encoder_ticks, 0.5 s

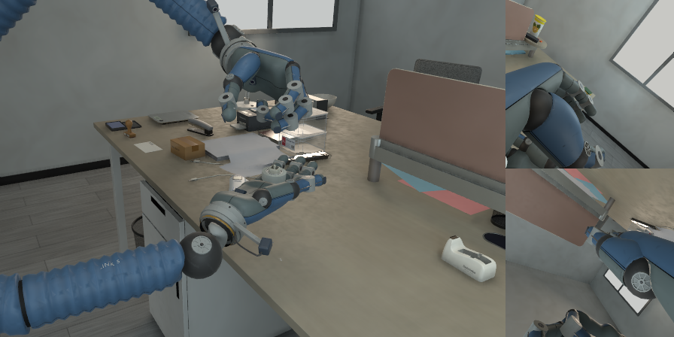R joints 55 -14 139 43 147 38 -113, 835 332 351, 17 49 86, 25 82 -51, 45, tips 92 165 119, 46 229 155, 7 245 162, -31 231 155. L joints 142 15 -9 87 -98 59 131, 793 218 416, -5 -91 -42, -100 6 -1, 64, tips 27 -30 198, 42 -120 199, 11 -119 199, -18 -65 107. Torso joints 179. Camera 968 -557 625, -21 91 -37, 97 23 2
2669,1885,3632,2535,3721,2483,760,45,92,165,119,46,229,155,7,245,162,-31,231,155,3660,2215,1944,3043,930,2721,3534,64,27,-30,198,42,-120,199,11,-119,199,-18,-65,107,179

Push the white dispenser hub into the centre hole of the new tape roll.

2669,1886,3630,2538,3721,2481,763,45,92,165,119,46,229,155,7,244,162,-31,231,156,3668,2122,1869,3003,809,2675,3488,64,27,-30,198,41,-120,200,11,-120,199,-18,-64,107,178
